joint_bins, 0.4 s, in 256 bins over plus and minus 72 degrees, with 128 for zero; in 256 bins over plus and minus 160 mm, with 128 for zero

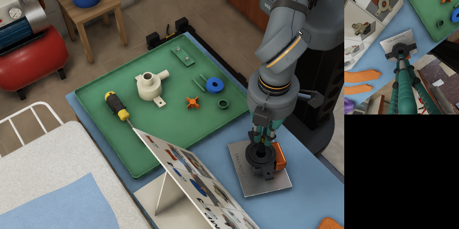R joints -37 -3 27 85 -23 81 17, 488 340 964, 0 -1 -100, 0 -100 1, 13. Torso joints 699. Base. Camera 933 727 1862, -28 -51 -81, -83 55 -6

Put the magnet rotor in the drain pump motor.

128 128 128 129 129 126 129 0 128 128 128 128
